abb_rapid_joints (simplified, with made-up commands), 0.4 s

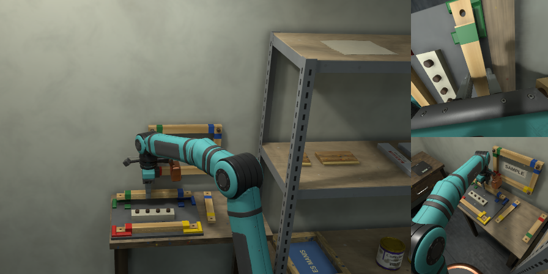R joints -44 16 90 0 74 116, 604 523 860, 0 0 -100, 95 30 0, 29. Base. Camera -1076 93 1882, 91 11 -40, 15 -99 5
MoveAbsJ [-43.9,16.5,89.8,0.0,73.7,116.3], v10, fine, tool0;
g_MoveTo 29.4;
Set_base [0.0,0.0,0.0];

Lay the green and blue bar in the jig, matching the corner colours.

MoveAbsJ [-43.9,16.7,90.3,0.0,73.0,116.8], v10, fine, tool0;
g_MoveTo 0.3;
Set_base [0.0,0.1,0.0];
